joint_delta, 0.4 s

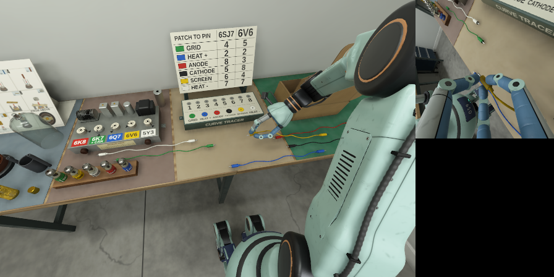R joints 28 23 105 40 77 32, 380 -53 113, -8 69 -72, 9 -72 -69, 13, tips 0 -19 147, 12 4 144, -12 4 145. Torso joints 205. Base. Head -10 56. Camera 46 197 621, 55 -10 -83, -17 -98 0

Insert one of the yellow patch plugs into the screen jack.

R266434447337523687487t500500501i489499495m511500495 B500500500
